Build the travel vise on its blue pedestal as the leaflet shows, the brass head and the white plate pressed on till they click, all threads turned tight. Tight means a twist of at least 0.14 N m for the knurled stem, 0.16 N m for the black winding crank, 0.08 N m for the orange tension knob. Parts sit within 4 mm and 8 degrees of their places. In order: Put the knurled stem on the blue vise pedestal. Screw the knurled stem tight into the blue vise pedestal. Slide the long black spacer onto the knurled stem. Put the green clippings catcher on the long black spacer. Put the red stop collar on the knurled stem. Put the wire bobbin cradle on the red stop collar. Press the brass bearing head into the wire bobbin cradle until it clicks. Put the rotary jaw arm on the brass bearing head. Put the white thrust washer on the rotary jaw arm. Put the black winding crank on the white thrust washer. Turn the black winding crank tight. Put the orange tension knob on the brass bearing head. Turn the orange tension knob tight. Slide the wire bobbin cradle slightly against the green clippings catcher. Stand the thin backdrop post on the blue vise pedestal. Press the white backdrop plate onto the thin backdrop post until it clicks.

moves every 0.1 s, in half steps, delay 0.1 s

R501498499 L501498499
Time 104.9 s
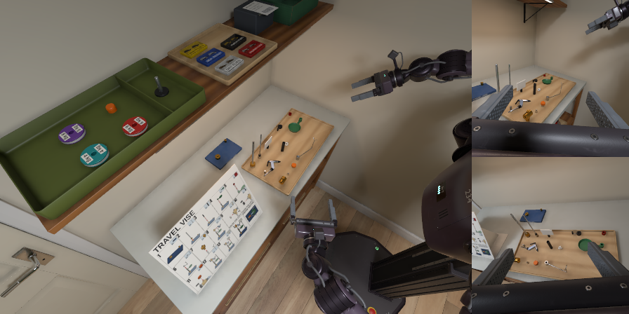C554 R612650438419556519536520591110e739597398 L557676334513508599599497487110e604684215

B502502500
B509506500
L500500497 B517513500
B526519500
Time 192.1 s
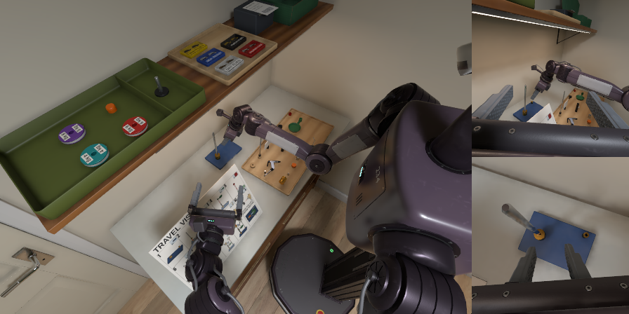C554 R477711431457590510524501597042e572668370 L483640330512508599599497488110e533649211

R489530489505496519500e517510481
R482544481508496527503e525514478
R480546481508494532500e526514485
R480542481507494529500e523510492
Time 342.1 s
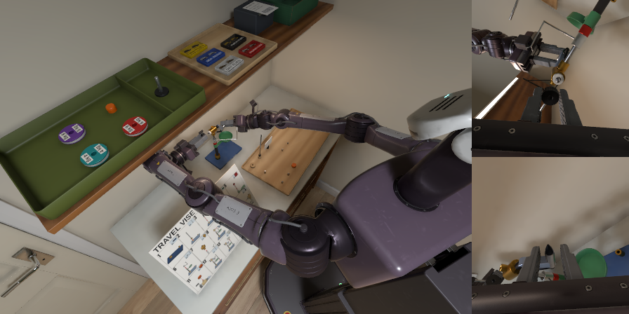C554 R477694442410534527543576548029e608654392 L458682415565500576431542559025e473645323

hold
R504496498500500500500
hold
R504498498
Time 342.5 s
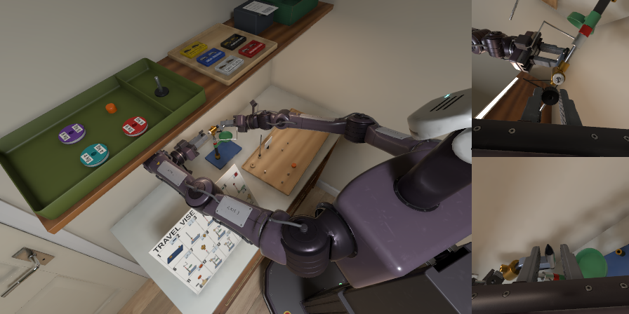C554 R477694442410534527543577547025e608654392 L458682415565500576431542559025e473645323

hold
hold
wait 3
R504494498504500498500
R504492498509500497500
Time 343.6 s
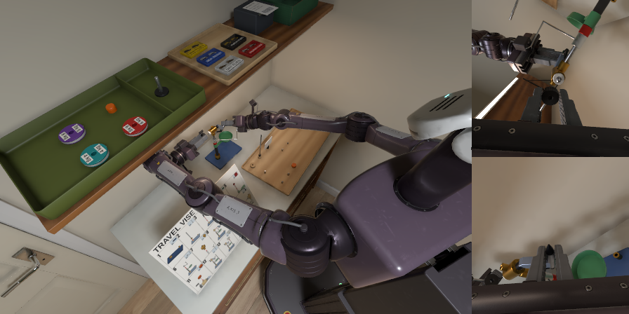C554 R477693442411535530546572552012e608653393 L458682415565500576431542559025e473645323

R504496498502500501500
hold
hold
L508512506
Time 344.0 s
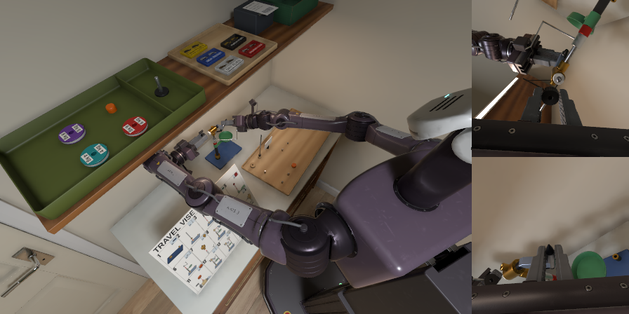C554 R476692442411535530546571553012e609653393 L458682415565500576431542559025e473645323

L510524514498502499500
L517520518
L519508518
L520500513e508508503
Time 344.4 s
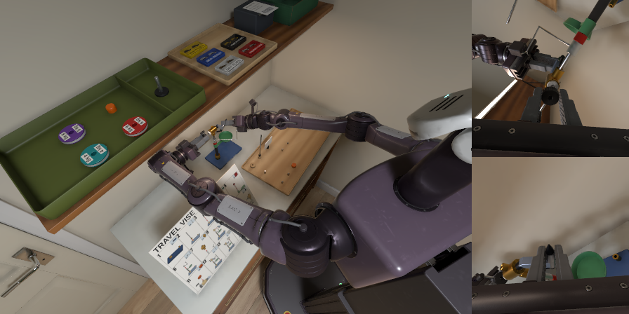C554 R476692442411535530546571553012e609653393 L459687418566500575432543560025e475647324

L519498511e501506498
Le503504502
L508496498
hold
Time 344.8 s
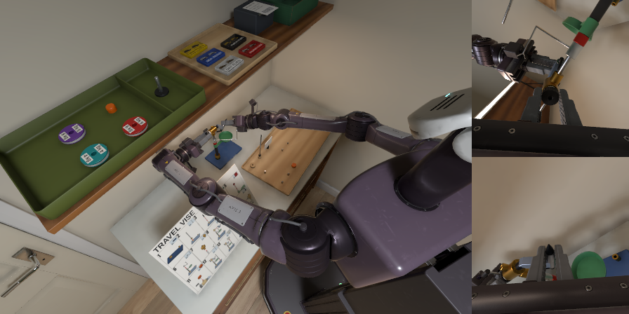C554 R477692442412535530547571553012e608653393 L462687421566500575432543560025e475648324

hold
hold
R503496495 L508498496517500518500
L507498497532500538500
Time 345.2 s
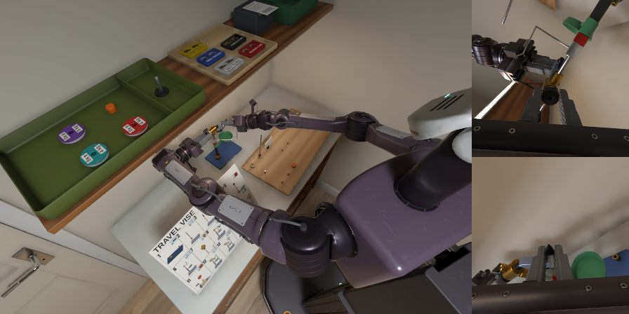C554 R477692442412535531547571553012e608653393 L462687421566500575431540560025e475648324

L507496497546500553500
L507496497556498564500
L507496497559498569500
L507496497561500570500
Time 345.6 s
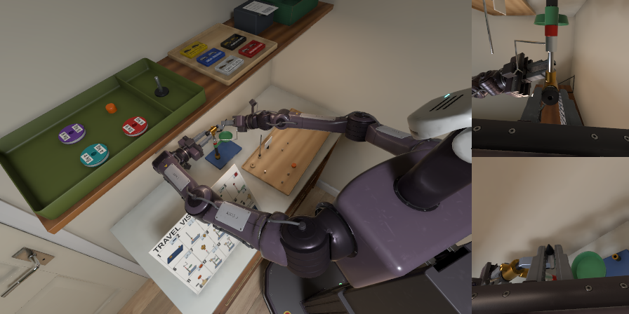C554 R477692442411535530546571553012e609653393 L462687421566500575426484565025e472650318

L506496499562500569500
L506496499561498568500
L507496497559498569500
L507496497561498570500
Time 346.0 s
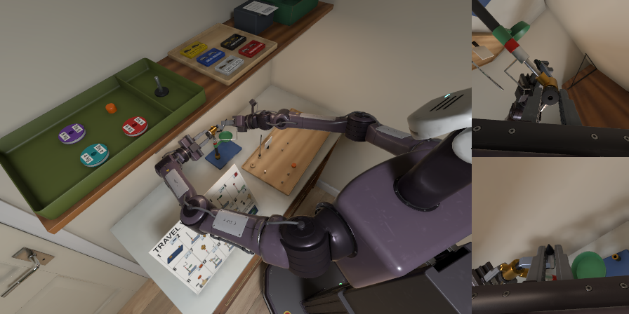C554 R477692442411535530546571553012e609653393 L461687421566500575452423542025e470652311

L506496499561500568500
L506496499561500568500
L507496497562500569500
L507496497562500569500
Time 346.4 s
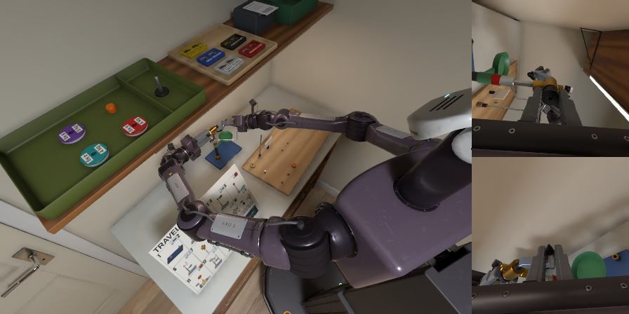C554 R477692442411535530546571553012e609653393 L461687421566500575502400498025e468652307

L507496497559500569500
L507494497561500568500
L507496497557500565500
L507496497552500559510
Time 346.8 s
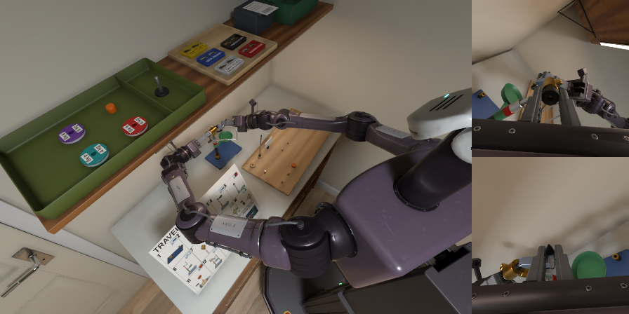C554 R477692442411535530546571553012e609653393 L462687421566500575550426456025e467652306

L507496497531500536507
hold
L506496499502502501500
hold
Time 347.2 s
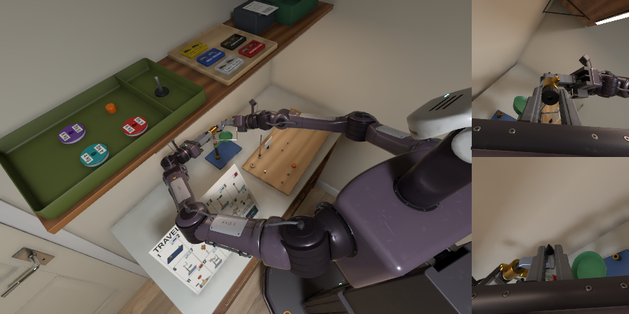C554 R476692442411535530546571553012e609653393 L462687421566500575565449444033e467652306

L504496498
L502496497
L495498489
L491498482498498496500
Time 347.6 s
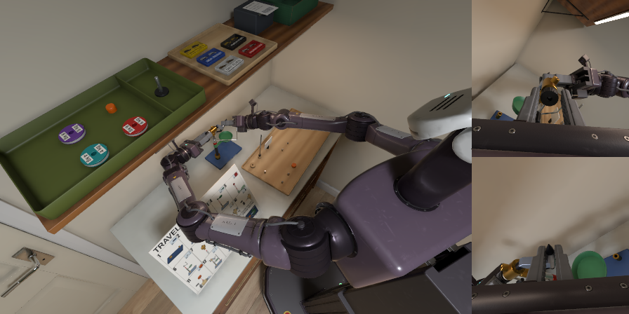C554 R476692441411535530546571553012e609653393 L462686421566500575564449443032e468652306

L493498486482498480500
L500496493465500462500
L506496499452502443500
L506498499441500431500
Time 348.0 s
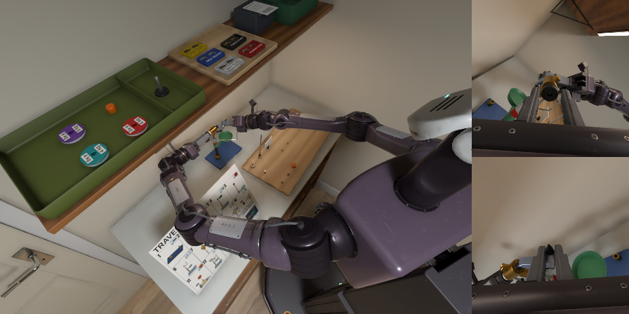C554 R476692441412535530546571553012e609653393 L460687419566500575551427455032e467652304

L504498498434500426500
L502498497434500426500
L504496498434500426500
L505498496434500426500
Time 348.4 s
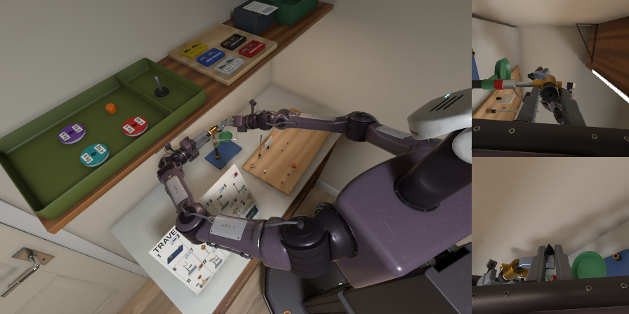C554 R476692442411535530546571553012e609653393 L460687419566500576499400501032e467652305

L507498497436500427500
L507500497436500427500
L507498497439502430500e518492548
L505496496444502436500
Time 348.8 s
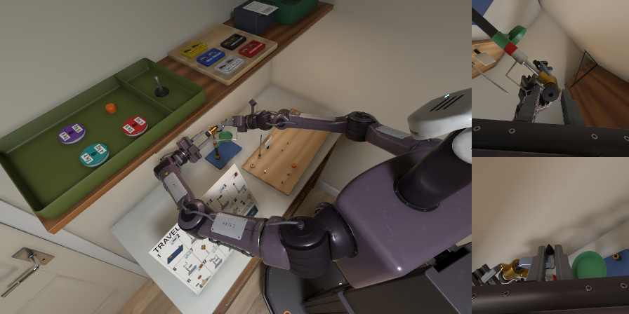C554 R476692442411535530546571553012e609653393 L460687419566500576447429546032e468652308

L507494497465500462500
hold
hold
hold
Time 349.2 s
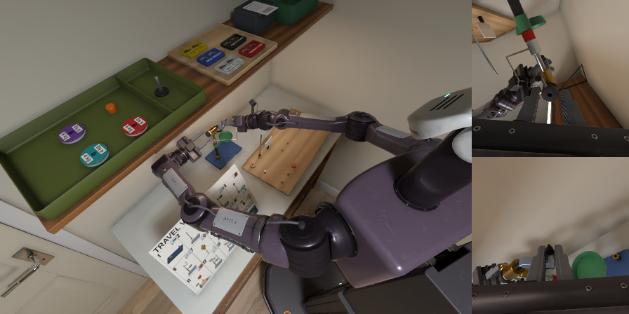C554 R476692442411535530546571553012e609653393 L460687419566500575433454559032e470651313

hold
L508496498
L512494496
hold
